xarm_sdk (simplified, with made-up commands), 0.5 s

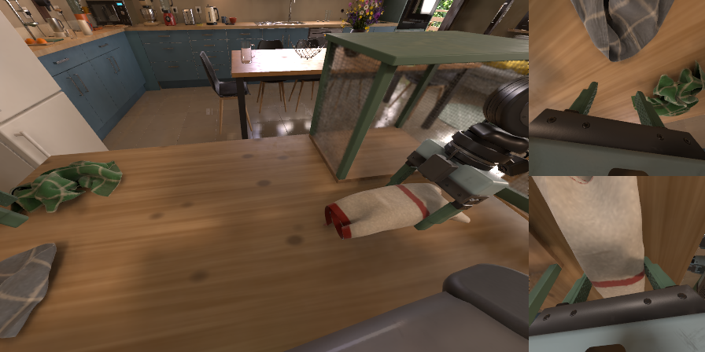R 358 -356 904, 2 27 -96, -100 9 0, 84. L 517 371 938, 12 -15 -98, 77 64 -1, 66. Base. Head -15 45. Camera 226 -21 1200, 68 -18 -71, -26 -97 0
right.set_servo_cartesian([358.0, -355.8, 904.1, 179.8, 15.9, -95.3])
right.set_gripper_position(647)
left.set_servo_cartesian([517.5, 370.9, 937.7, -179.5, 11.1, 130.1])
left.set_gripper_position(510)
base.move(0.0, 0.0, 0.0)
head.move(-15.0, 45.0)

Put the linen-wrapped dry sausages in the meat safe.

right.set_servo_cartesian([354.1, -439.5, 900.5, 179.8, 15.8, -95.4])
right.set_gripper_position(587)
left.set_servo_cartesian([517.5, 371.1, 937.8, -179.6, 11.1, 130.1])
base.move(-0.1, -0.1, 0.0)
